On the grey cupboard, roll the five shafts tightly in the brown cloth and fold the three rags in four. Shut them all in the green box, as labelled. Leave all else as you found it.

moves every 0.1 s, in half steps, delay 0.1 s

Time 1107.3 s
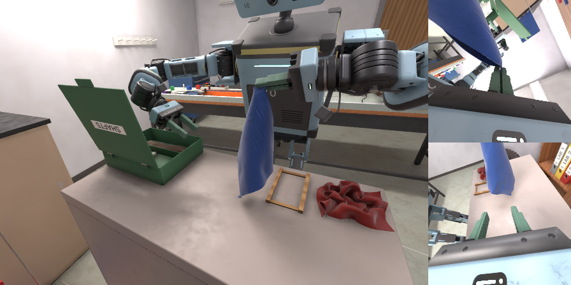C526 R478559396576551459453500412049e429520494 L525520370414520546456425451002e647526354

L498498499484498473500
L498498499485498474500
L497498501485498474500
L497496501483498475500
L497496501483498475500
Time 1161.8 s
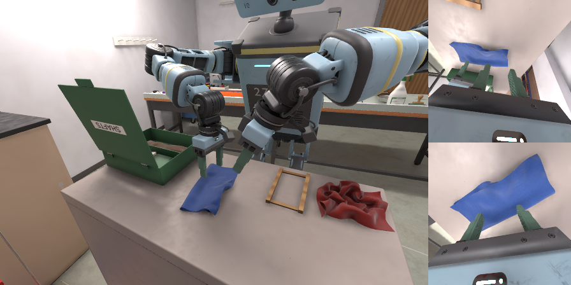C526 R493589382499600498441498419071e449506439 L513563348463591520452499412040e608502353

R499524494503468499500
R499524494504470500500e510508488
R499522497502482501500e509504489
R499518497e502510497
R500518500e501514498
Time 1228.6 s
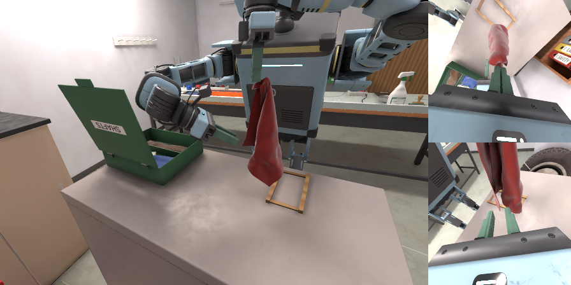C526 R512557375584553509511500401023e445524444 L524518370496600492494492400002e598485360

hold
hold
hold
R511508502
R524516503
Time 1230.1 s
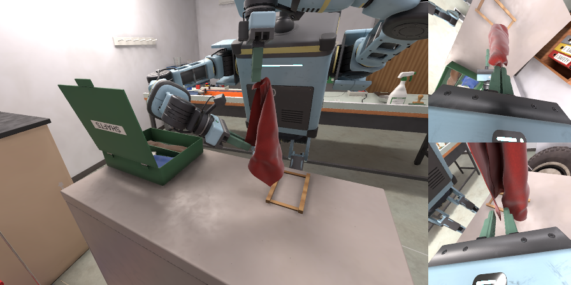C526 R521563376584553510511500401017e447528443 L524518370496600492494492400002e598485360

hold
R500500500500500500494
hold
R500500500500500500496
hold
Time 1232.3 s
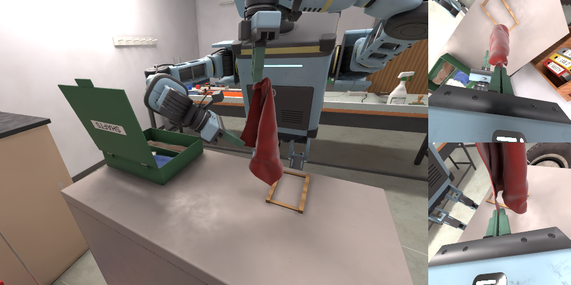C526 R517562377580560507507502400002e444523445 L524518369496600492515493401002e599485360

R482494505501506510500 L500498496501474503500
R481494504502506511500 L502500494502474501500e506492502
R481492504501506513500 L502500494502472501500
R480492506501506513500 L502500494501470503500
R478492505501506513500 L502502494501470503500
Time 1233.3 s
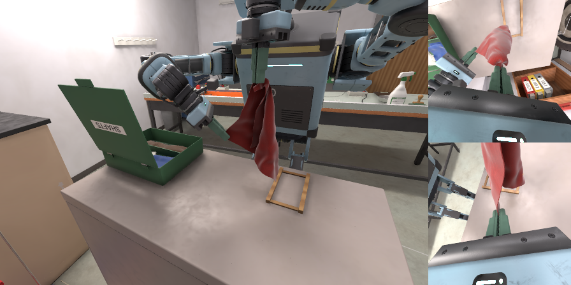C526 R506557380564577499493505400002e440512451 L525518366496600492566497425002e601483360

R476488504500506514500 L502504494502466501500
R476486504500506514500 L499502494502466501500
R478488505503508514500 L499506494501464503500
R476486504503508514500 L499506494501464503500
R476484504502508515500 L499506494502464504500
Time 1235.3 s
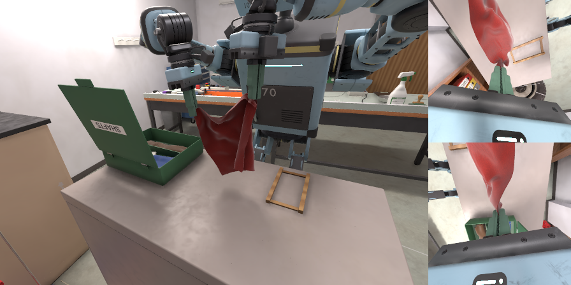C526 R483540384511599494463498407002e443485457 L522527361496600493587507548002e600482361

R486484500501508513500 L493508500501470503500
R488484500501508513500 L493508500501470503500
R488484500502506511500 L496510500501472503500
R488484500502506511500 L496510500501474503500
R488486500502506511500 L494508498502474501500e495496504
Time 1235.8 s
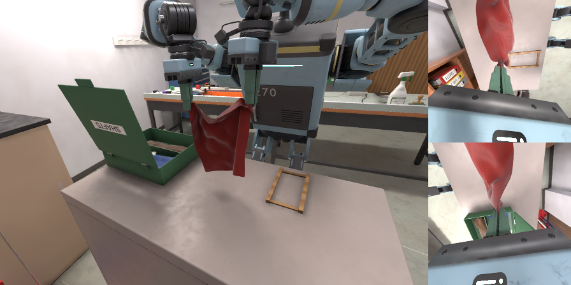C526 R479536384500600495458496409002e445482456 L520529361496600492573509568002e599482361

R491486499501504510500 L493506500502476501500e497494505
R491488499501504510500 L493506500501478503500
R491488499501506510500 L493506500501478503500
R493488500501506510500 L494506498502480501500
R493490500500504507500 L496506500502482501500
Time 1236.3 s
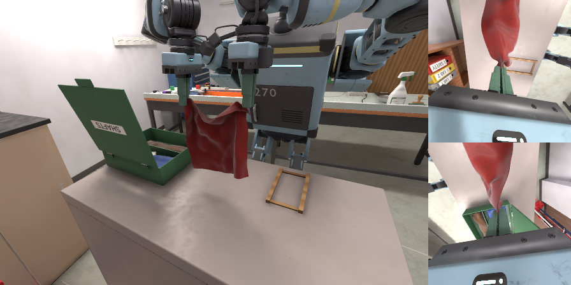C526 R477532384489599496454492412002e448478455 L518531361496600493554508584002e597482362

R494492498501502506500 L497506501499484502500
L497504501
R500498500501502503500 L497500501500498500500
hold
R500500500500500500500 L500500500
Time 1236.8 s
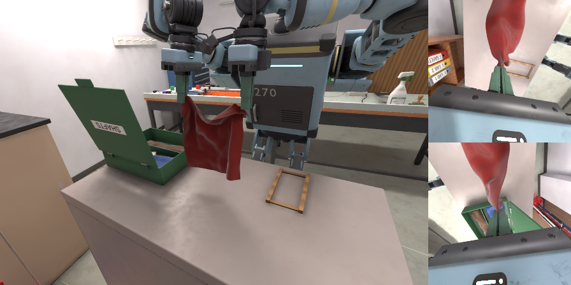C526 R476531383486599497452491413002e449477454 L517532361496600492548509587002e596482362

hold
hold
hold
hold
hold
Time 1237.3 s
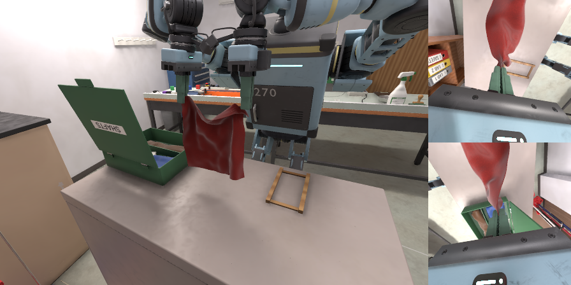C526 R476531383486599497453491412002e449477454 L517532361496600492548509587002e596482362

hold
hold
hold
hold
hold
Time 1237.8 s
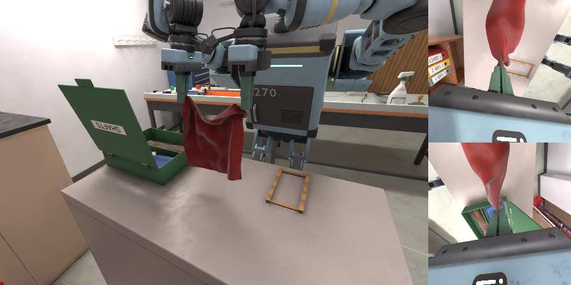C526 R476531383486599497453491412002e449477454 L517532361496600492548509587002e596482362

hold
hold
hold
hold
hold
hold
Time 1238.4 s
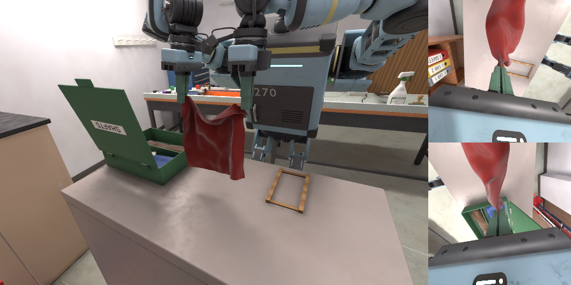C526 R476531383486599497453491412002e449477454 L517532361496600492548509587002e596482362

hold
hold
hold
hold
hold
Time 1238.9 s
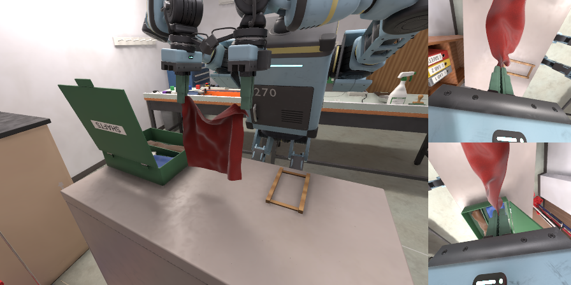C526 R476531383486599497453491412002e449477454 L517532361496600492548509587002e596482362

R497500501 L501500498
R494502498 L502502497
R492504497 L503504492
R492504497 L501506491
R492504497 L503504492
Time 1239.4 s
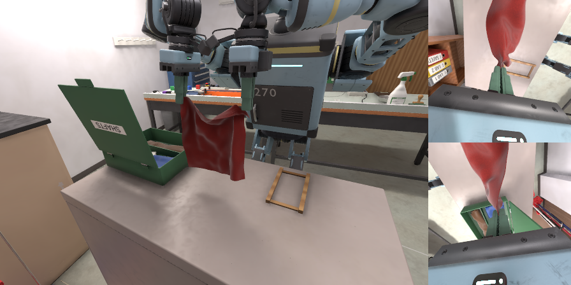C526 R475531383486599497453491412002e449477454 L518532360496600492548509587002e597483361

R492504497 L503504492500498500500
R492502497 L503504492
R492502497 L503506492
R492504497 L503504492
R492504497 L503504492
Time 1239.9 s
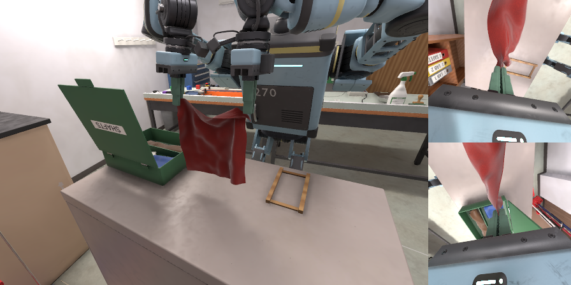C526 R472533382486599497453491412002e448478454 L519534357496600492547509588002e598484361

R492502497 L501504491
R492502497 L501504491
R492504497 L503504492
R492504497 L503504492
R494504498 L503504492
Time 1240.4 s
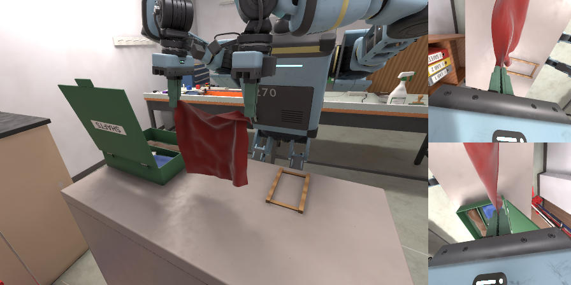C526 R470533382486599497453491412002e448479454 L519535355496600492548509588002e598485360

R492502497 L503504492
R492502497501500498500 L503504492
R492504497 L503504492
R494504498 L502504494
hold
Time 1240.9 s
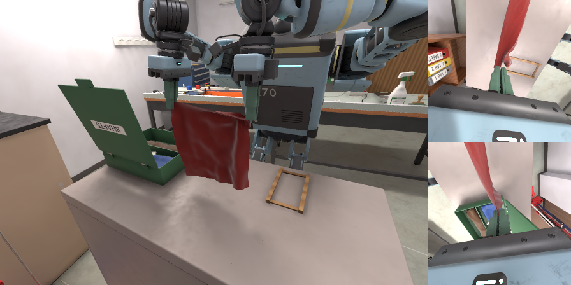C526 R468534381487599498453492412002e447480454 L520536353496600492547509588002e599486360

hold
hold
hold
hold
hold
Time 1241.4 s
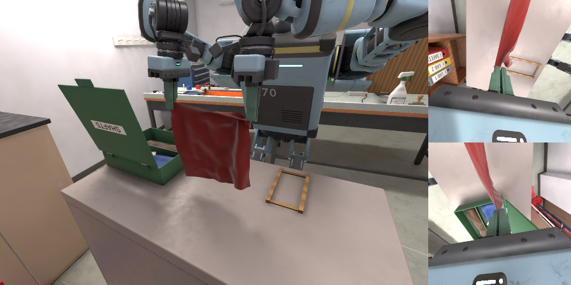C526 R468534381487599498453492412002e447480454 L520536353496600492547509588002e599486359

hold
hold
hold
hold
hold
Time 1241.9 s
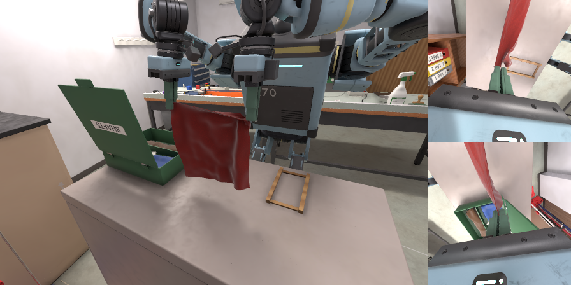C526 R468534381487599498453492412002e447480454 L520536353496600492547509588002e599486359

hold
hold
hold
hold
hold
R495508490501500506500e508496491 L495508490499500497500
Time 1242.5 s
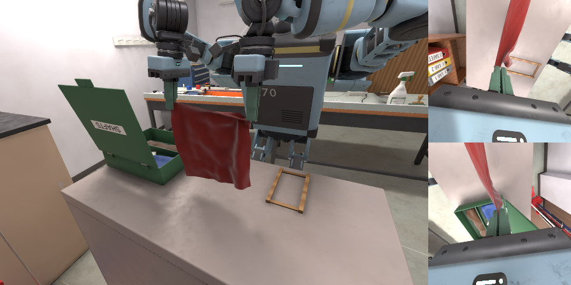C526 R468534381487599498453492412002e447480454 L520536353496600492547509588002e599486359

R489516479504500509500e517496477 L488516481
R487518473505502510500 L485520474498498496500
R488518474504502509500 L485518474498498496500e477506507
R487518475504502509500 L484518476498500496500e479506508
R488518478504500509500 L487518480497500498500
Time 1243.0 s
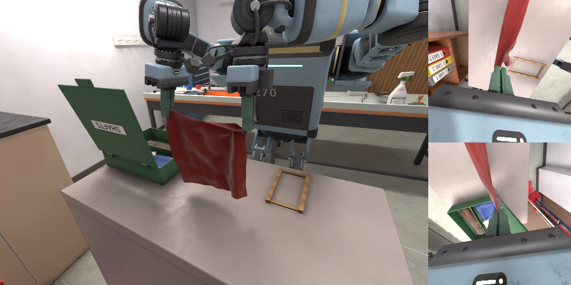C526 R465539375480598501452491412002e451480448 L517540347499600491547508588002e594488360

R492520486503500507500 L491520487
R498520496 L496522495498500499500
R500520500 L500522500
R501520503 L501520503
R505516508 L505516508
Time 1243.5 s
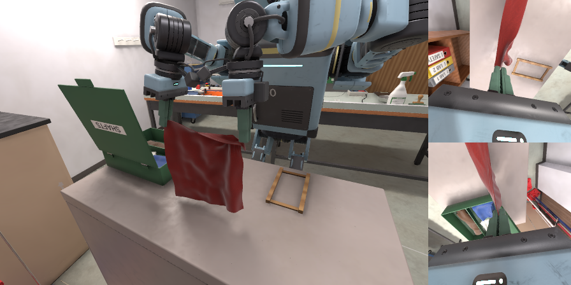C526 R464545373476597503453491412002e453483444 L515547345501599490548509588002e591491360

R509512513 L509512513
R509510515 L509508515
R508508517 L510508518
R508508517 L508508517
R510508518e495494511 L508508517
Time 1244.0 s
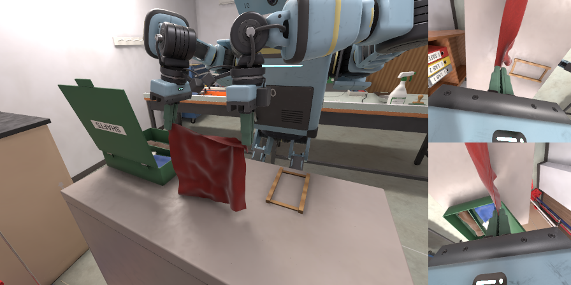C526 R466547377476597503453491412002e451484446 L517549350500599490547509588002e594492359

R512506519e495492511 L512508519e510494499
R512506522e493498512 L512506522
R512506522e493498512 L512504522
R512506522e494494513 L512506522
R512504522 L512504522
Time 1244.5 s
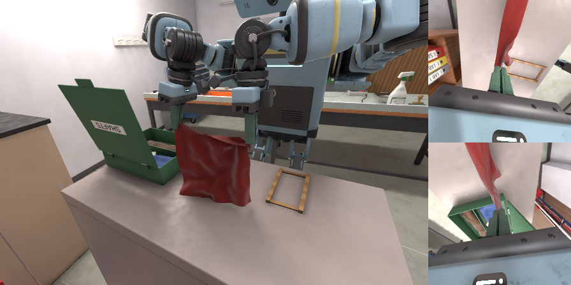C526 R469549383476597503453491412002e449482449 L520551355500599490547509588002e597490358

R512506522 L512506522
R512506522 L512506522
R512506522 L512506522
R511508521 L512508522
R509510520 L510510518
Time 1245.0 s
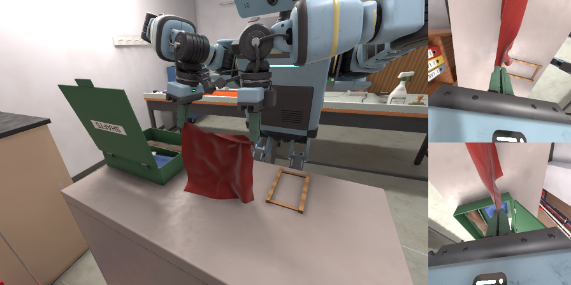C526 R473551388476597503453491412002e448482452 L524553361500599490547509588002e599490358

R506508513 L505508510
R502504504
hold
hold
hold
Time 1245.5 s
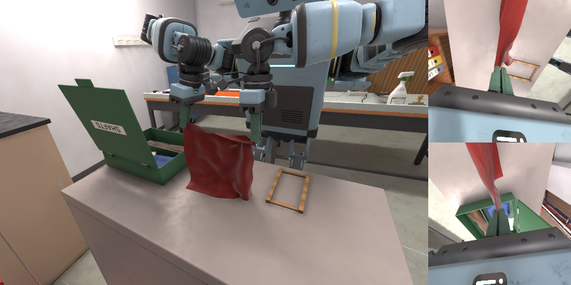C526 R473552390476597503453491412002e447482453 L524554363500599490547509588002e600491357

R505504508 L506504509
R508510517 L510510518
R511512521 L511512521
R511512521 L511512521e504494500
R512514519 L512514519
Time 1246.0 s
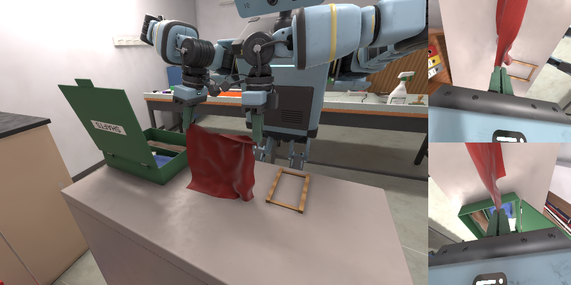C526 R476554395476597503453491412002e446483454 L527556367500599490547509588002e601490357

R512514519 L512514519
R511516521 L511518521
R511518521 L509518520
R512522519 L510520518
R512522519e499502502 L512522519
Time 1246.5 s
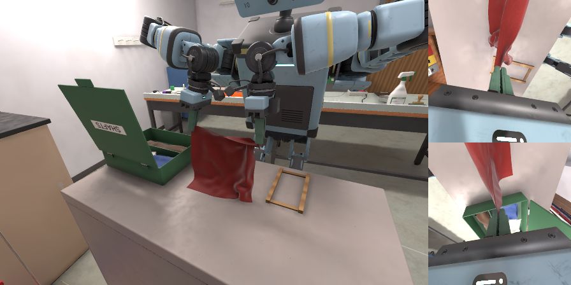C526 R479559400476597503453491412002e445484455 L530561372500599490547509588002e602492356

R512522519e498500503 L512522519
R511520521 L512520519
R510520518 L511520521
R512522519 L511522521
R512520519 L512522519
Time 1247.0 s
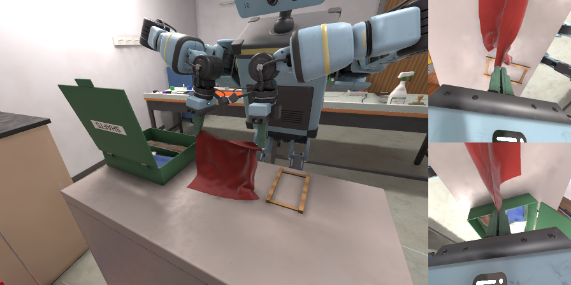C526 R482565405476597503453491412002e444486455 L533567378500599490547509588002e602494356

R511522521 L512522519e497500501
R511522521 L511522521e496502500
R509520520 L511520521
R508518517 L508518517
R508516514 L508514514
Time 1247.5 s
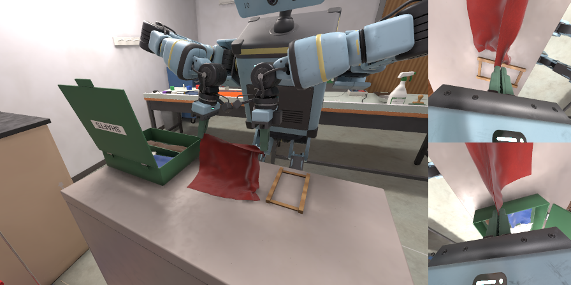C526 R484571411476597503453491412002e443488455 L535573383500599490547509588002e601496356

R509514515 L508514514
R508514514 L508514514
R508514514 L508514514
R507514511 L507514511
R505508508 L505508508
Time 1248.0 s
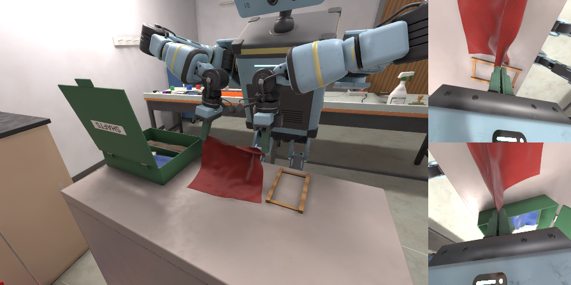C526 R486575414476597503453491412002e443490454 L537577387500599490547509588002e600497355

hold
R500500500 L500500500
hold
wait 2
R496504491499498497500 L499508497500498500500
R490508482498496496500 L498516496502494501500
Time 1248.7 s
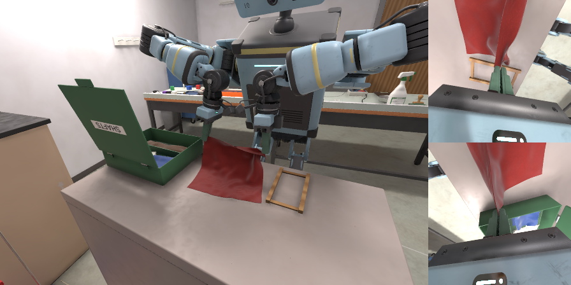C526 R487575415476597503453491412002e443490454 L538577387500599490547509588002e600498355

R488508478498494496500 L498520496501494503500
R491508477499494497500e498504499 L498518496501494503500
R494510480499496497500e499502497 L498516496
R493514481498496496500e498508499 L497516493502494501500
R493514481498494496500e499510497 L496516495501494503500
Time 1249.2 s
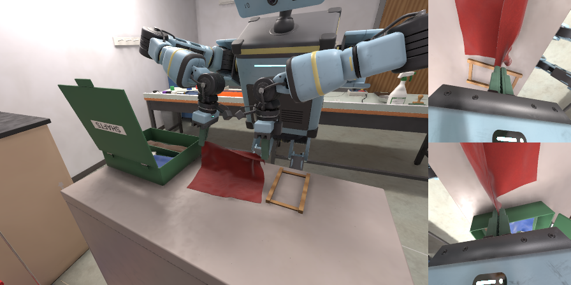C526 R484578408480598500457491410002e442493454 L537583386499600491542508590002e600502355

R493514481 L495514492501494503500
R496518481499496497500 L495516490
R494524480499496497500 L494520487502496501500e494508501
R491526480498496499500 L492520486501496503500
R491526480498496499500 L492518483499496502500
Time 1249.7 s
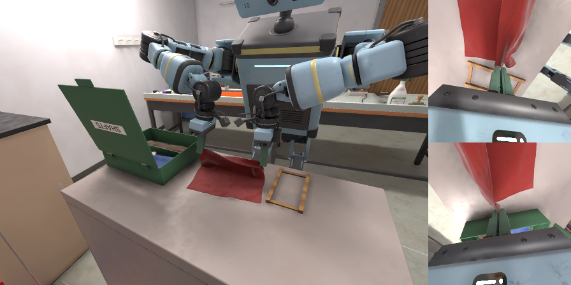C526 R482584403482598499461492408002e442496452 L535588383498600492538509592002e600504354

R494520480 L493518484
R493518481499498497500 L492516486500498500500
R493518481 L492516486502498501500
R493518481498498499500 L493514484501498503500
R493518481498496499500 L492514483499496502500
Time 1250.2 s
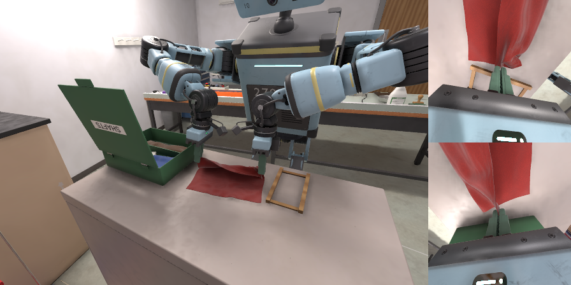C526 R480589398484599498462492408002e443500449 L533592378497600492536509593002e600508354

R491518480 L492514486
R491518480 L492514486
R493516481 L493514484
R493514481 L493512484
R493514481 L493512484
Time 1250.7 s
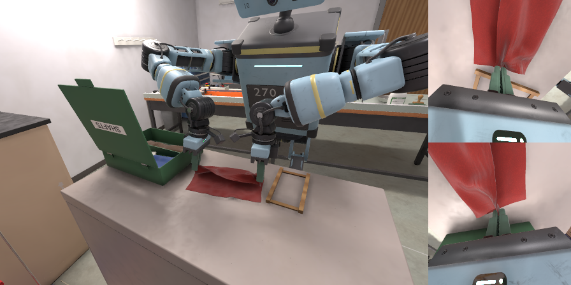C526 R478594393484599497463492407002e443503447 L532596375497600491535509593002e599510354

R493516481e509506486 L492512486
R493516481 L492512486
R493512484 L494510487
R494510487 L496508488
R494508487 L496506491
